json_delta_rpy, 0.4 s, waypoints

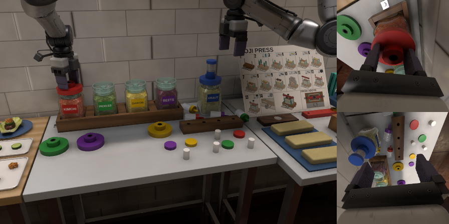R 160 -60 299, -1 1 -100, -98 17 1, 94. L 430 478 176, 0 0 -100, 69 -73 0, 55. Base. Camera -581 598 515, 79 -43 -44, -47 -88 0

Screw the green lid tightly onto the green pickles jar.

{"left": {"position": {"x": -1.0, "y": 1.1, "z": 15.6}, "rotation": {"roll": 0.0, "pitch": 0.0, "yaw": -0.1}}, "base": {"forward": -0.1, "left": 0.1, "turn_left": 0.0}}
